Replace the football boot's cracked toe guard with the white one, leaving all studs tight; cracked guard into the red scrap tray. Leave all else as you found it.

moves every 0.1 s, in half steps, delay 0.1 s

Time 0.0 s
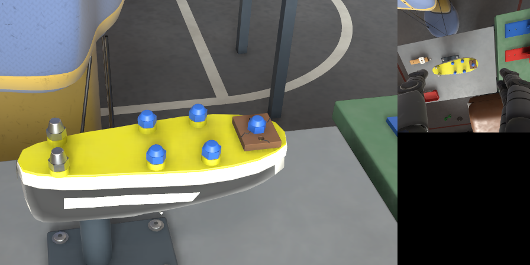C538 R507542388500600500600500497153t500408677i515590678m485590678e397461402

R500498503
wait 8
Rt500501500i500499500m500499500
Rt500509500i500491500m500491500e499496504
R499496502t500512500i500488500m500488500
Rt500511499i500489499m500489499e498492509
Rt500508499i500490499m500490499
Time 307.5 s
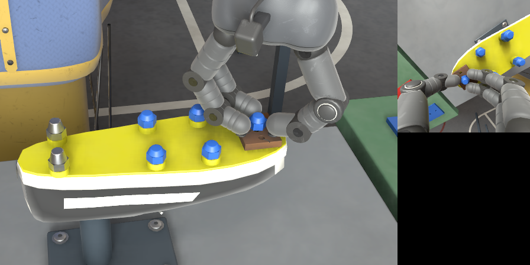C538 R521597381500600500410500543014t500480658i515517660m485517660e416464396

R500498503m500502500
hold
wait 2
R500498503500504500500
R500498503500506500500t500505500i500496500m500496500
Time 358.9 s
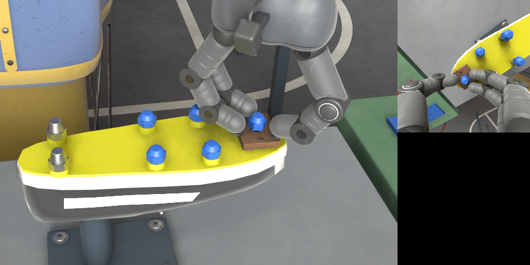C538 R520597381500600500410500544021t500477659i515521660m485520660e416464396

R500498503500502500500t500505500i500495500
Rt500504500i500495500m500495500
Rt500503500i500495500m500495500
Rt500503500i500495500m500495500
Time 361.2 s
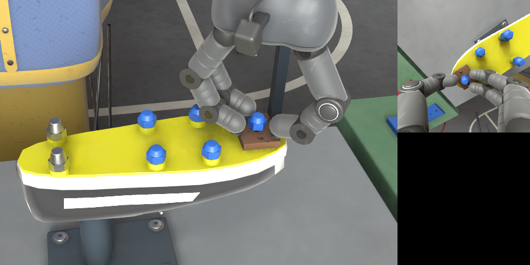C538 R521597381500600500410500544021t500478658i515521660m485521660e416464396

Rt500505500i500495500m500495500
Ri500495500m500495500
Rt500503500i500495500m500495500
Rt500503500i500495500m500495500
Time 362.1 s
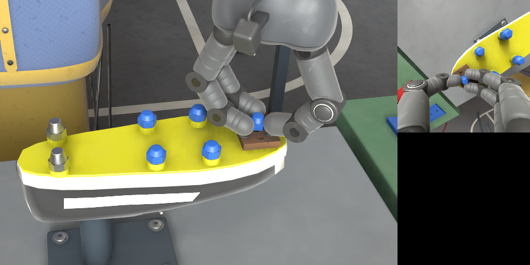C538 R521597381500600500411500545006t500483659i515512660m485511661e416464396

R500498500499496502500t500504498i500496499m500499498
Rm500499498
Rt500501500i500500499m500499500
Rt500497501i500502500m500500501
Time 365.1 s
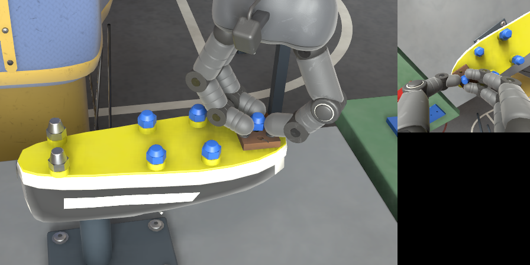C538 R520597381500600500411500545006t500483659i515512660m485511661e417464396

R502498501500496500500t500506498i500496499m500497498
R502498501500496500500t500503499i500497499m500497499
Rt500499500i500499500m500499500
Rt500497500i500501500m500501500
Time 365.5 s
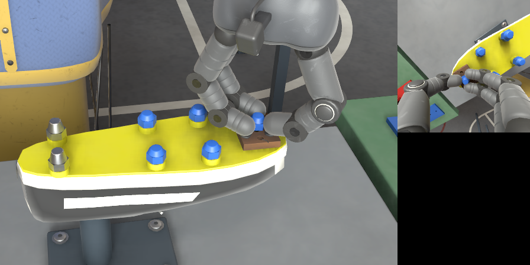C538 R521597381500600500410500543004t500485658i515511660m485512660e417464396

Rt500496500i500503500m500502500
Rt500496500i500504500m500503500
Rt500495500i500505500m500504500
Ri500508500m500509500
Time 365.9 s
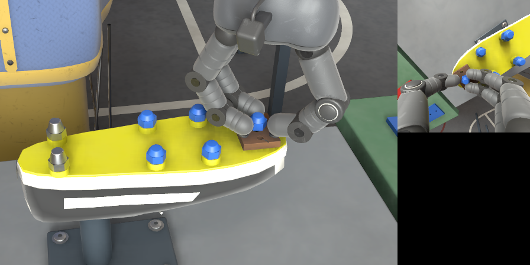C538 R521597381500600500410500543011t500481659i515514660m485514661e417464396

Rm500509499
Ri500503500m500505500
Rm500501500
Rm500499500
hold
R498498503500502500500m500499500
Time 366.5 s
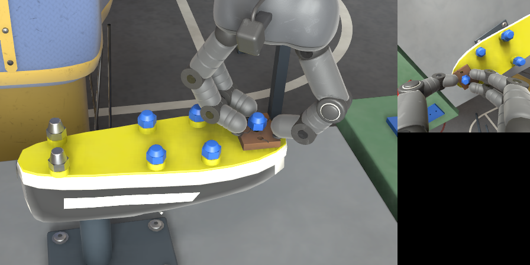C538 R521597381500600500410500543021t500478658i515521660m485521660e417464396

R498498503500504500500t500504500i500496500m500496500
R498498503500504500500t500505500i500495500m500495500
Ri500495500m500495500
Rt500503500i500495500m500495500
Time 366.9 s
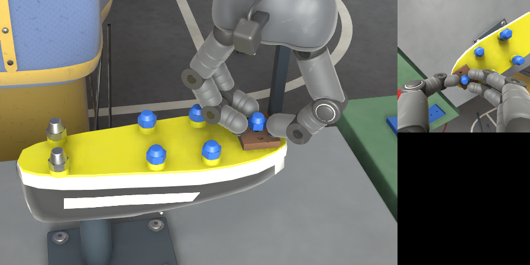C538 R520597381500600500411500545014t500481658i515517660m485518660e417464396

Rt500503500i500495500m500495500
Rt500503500i500495500m500495500
Rt500499500i500495500m500495500
Ri500499500m500495500
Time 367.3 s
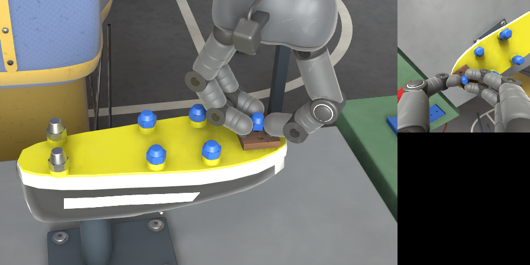C538 R520597381500600500411500545006t500483659i515511661m485511661e417464396

Rt500501499i500499499m500499499
R502498501500498500500t500504499i500498499m500499499
R502498501500496500500t500505498i500497498m500498498e502498504
R499498502500496500500t500503499i500498499m500498499
R499498502t500499500i500499500m500499500
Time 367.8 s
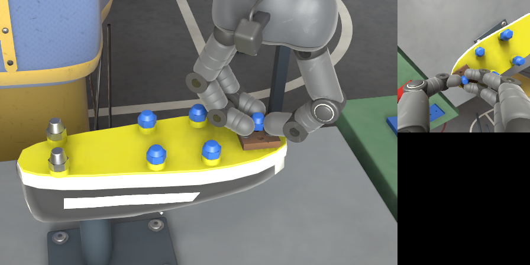C538 R521597381500600500410500544004t500484658i515511660m485511660e417464397

Rt500498500i500501500m500501500
Rt500496500i500503500m500502500
Rt500496500i500504500m500504500
Rt500495500i500505500m500505500
Rt500496500i500508500m500510500
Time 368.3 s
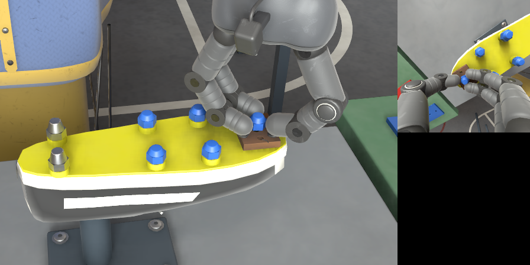C538 R520597381500600500410500543010t500481659i515513660m485513660e417463397

Rt500498500i500506500m500507500
Rm500504500
Rt500501500
hold
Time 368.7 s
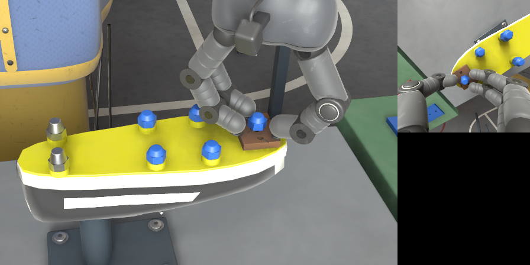C538 R520597381500600500410500543021t500478658i515520661m485521661e417463397

hold
R500498503500502500500
R500498503500504500500t500504500i500495499m500495499
Rt500505500m500494499
R500498503498502499500i500495500
Rt500503500i500495500m500495500
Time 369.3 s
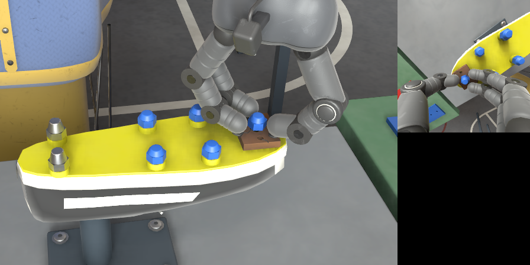C538 R521597381500600500411500545012t500482658i515517660m485517660e417464397

Rt500503500i500495500m500496500
Rt500503500i500495500m500495500
Rt500498500i500498500m500495500
Ri500501500m500495500
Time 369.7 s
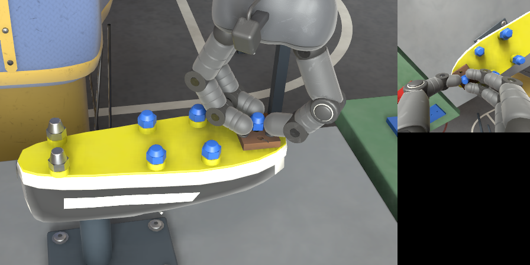C538 R521597381500600500411500546006t500484659i515512661m485512660e417463397

R499498502500498500500t500500499i500499500m500498500
Rt500503499i500498499m500499499
R500498500500498500500t500505498i500496498m500499498
R502498501500496500500t500503499i500498499m500499499
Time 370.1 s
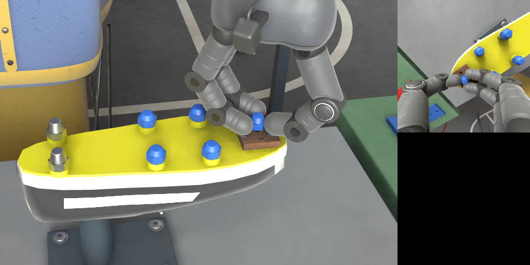C538 R520597381500600500411500545005t500484658i515512660m485510660e416463397

Rt500500499i500499500m500499500
Rt500497500i500502500m500500501
Rt500496500i500503500m500502500
Rt500495500i500504500m500503500
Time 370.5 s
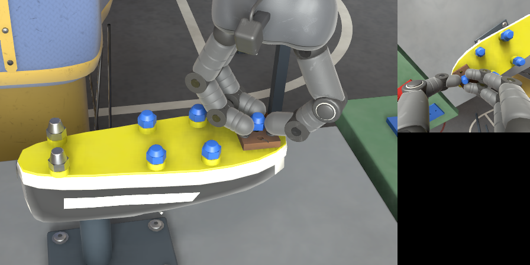C538 R521597381500600500410500543007t500483658i515512660m485511661e417463397

Rt500495500i500505500m500505500
R499498502i500507500m500510500
Rt500499501m500509500
Ri500503500m500505500
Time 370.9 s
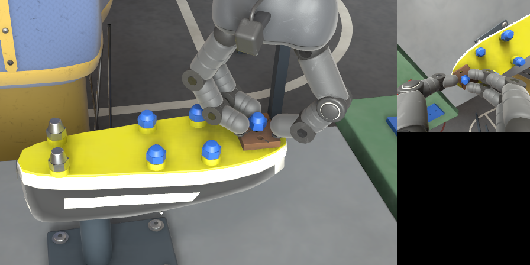C538 R521597381500600500410500543019t500477658i515519660m485518660e417463397

Rm500501500
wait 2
R499498502500504500500
R499498502500506500500t500505500i500496500m500495500
R499498502500506500500t500506500i500495500
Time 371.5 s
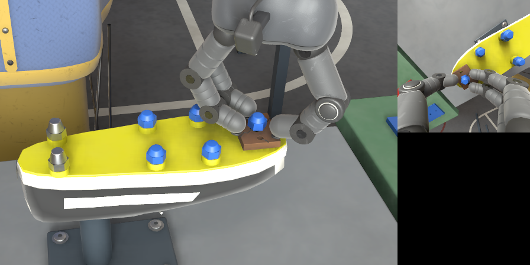C538 R520597381500600500411500545020t500478659i515520660m485521660e416464396

R500498503i500495500m500495500
Rt500504500i500495500m500494500
Rt500503500i500495500m500494500
Rt500498500i500495500m500494500
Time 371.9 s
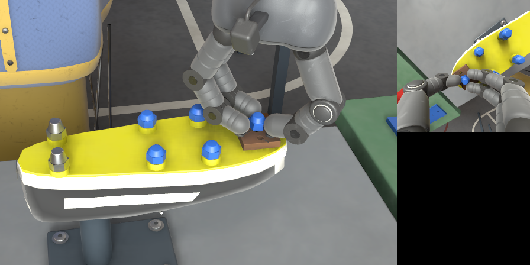C538 R521597381500600500412500547009t500484659i515515660m485515661e416464396

Rt500498499i500495500m500499499
Ri500494499
Rt500503499i500499499m500498499
R502498501500498500500t500504498i500499498m500497498
Rt500503499m500497499
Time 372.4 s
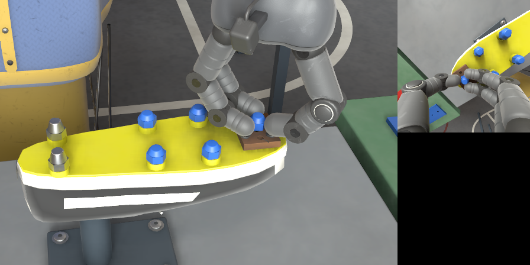C538 R520597381500600500411500546005t500483659i515510660m485512660e416464396

R500498503500496500500m500497499
R499498502500496500500t500503499i500498499
R499496502500496500500t500501499i500499499m500499499
Rt500500499i500500501m500501500
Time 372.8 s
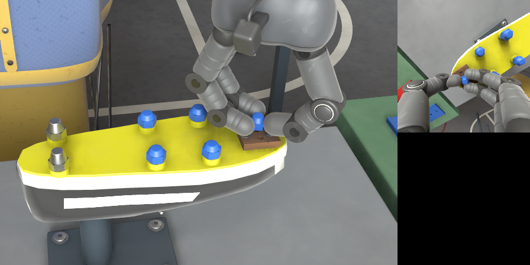C538 R520597381500600500410500544004t500484658i515511660m485511660e416464396

Rt500498500i500502500m500502500
Rt500497500i500503500m500503500
Rt500496500i500504500m500504500
Rt500495500i500509500m500508500
Rt500497500i500507500m500507500
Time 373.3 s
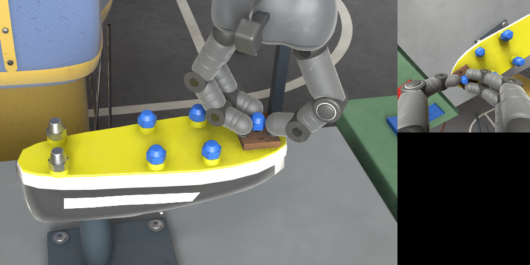C538 R520597381500600500410500543012t500480658i515514660m485515660e416463396

hold
hold
hold
hold
R500500503500502500500
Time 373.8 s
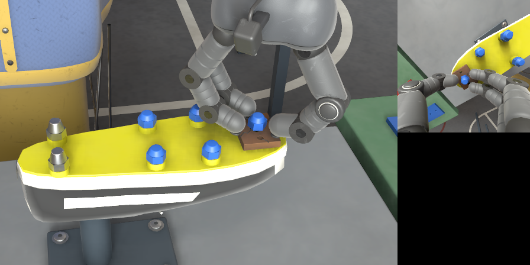C538 R520597381500600500410500543020t500478658i515520660m485521660e416463396

R500500503500506500500t500506500i500496500m500496500
Ri500495500m500495500
Rt500506500i500495500m500495500
Ri500495500m500495500
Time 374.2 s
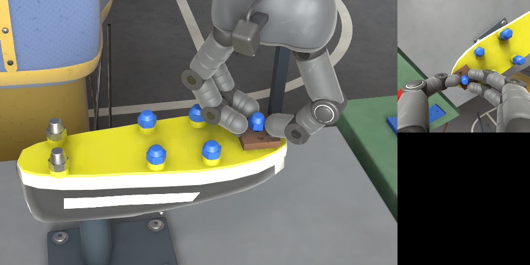C538 R521597381500600500411500546012t500483658i515517660m485518660e416464396

Rt500498500i500495500m500495500
R500498503i500495500m500495500
Ri500495500m500495500
Ri500500499m500495500
Rt500501500i500499499m500499499
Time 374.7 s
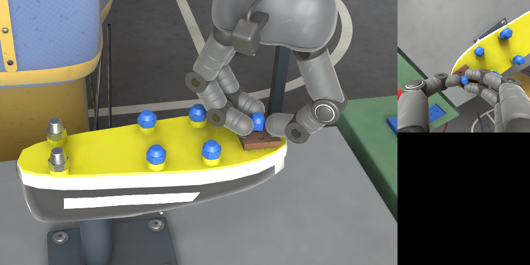C538 R520597381500600500411500546007t500482658i515511661m485511661e416464396

R502498501500498500500t500503499i500498498m500499498
R502498501500496500500t500505498i500496498m500498498
R502498501499496502500m500497498
Rt500501499i500499499m500500499
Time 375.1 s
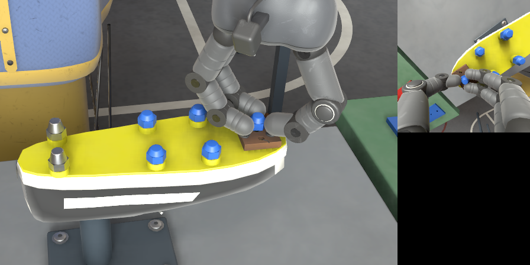C538 R521597381500600500410500545005t500484658i515511660m485511660e416464396

R500496503500498500500t500497500i500505500m500505500
Rt500494501i500509500m500509500
R499498502t500494501i500509500m500509500
hold
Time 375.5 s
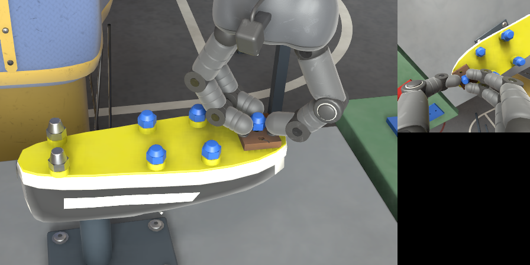C538 R521597381500600500410500543014t500481658i515517660m485517660e417464397

Ri500502500m500502500
hold
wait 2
R499498502500504500500
R499496502500506500500t500505500i500496500m500496500
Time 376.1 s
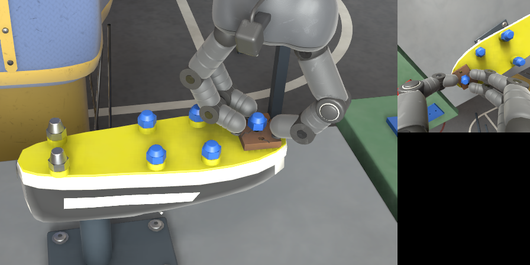C538 R521597381500600500410500543021t500478659i515521660m485521660e417464396

Rt500506500i500495500m500495500
R500498503500502500500
R500498503t500504500i500495500m500495500
Rt500503500i500495500m500495500
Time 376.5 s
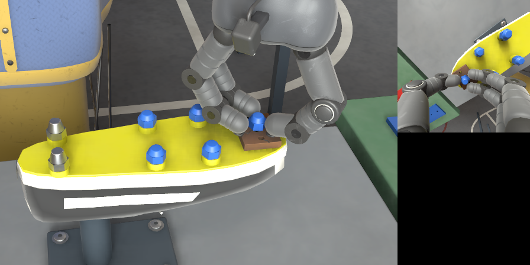C538 R520597381500600500411500546011t500483659i515517660m485517660e416464396

Rt500498500i500495500m500495500
Ri500495500m500495500
Ri500499500m500495500
R502498501498498499500i500501500m500495500
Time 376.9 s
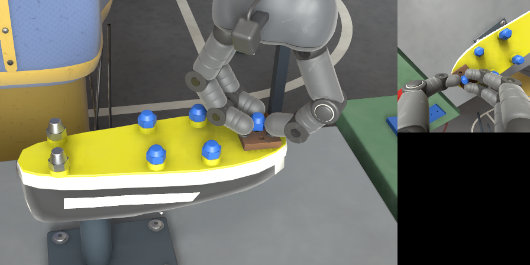C538 R520597381500600500411500546007t500482659i515511660m485512660e416464396

R502498501t500502499i500499499m500499499
R502498501500496500500t500504498i500497498m500498497
Rt500505498i500496498
R500498500500496500500t500502499i500500499m500500498
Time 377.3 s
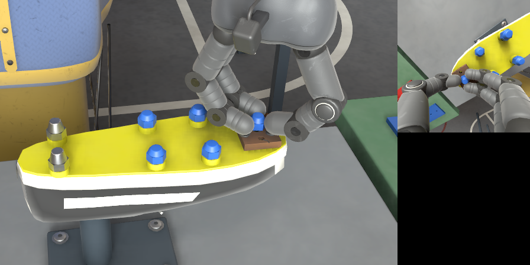C538 R521597381500600500410500544004t500484657i515511660m485511660e416464396

Rt500497501i500505500m500506500
Rt500494501i500509500m500509500
Rt500493501i500509501m500509501
Rt500496501
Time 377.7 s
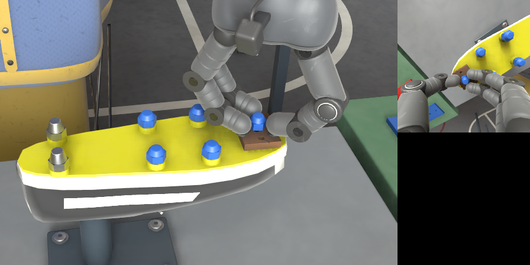C538 R521597380500600500410500543014t500481658i515517660m485517660e416464396

Ri500502500m500502500
hold
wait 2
R499498504500504500500
R499498504500508500500t500506499i500496500m500496500
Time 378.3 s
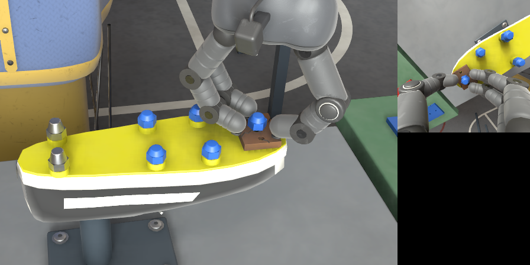C538 R521597380500600500410500543020t500478659i515520660m485521660e416464396

Ri500495500m500495500
Rt500505500
Rt500503500i500495500m500495500
R500498503t500498500i500495500m500495500
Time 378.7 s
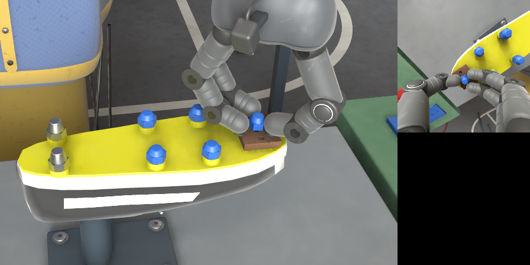C538 R520597381500600500411500546010t500483659i515516660m485516660e416464396

Ri500495500m500495500
Ri500495500m500495500
Ri500501500m500495500
Rt500501500i500499500m500499500
R502498501500498500500t500503499i500498499m500499499
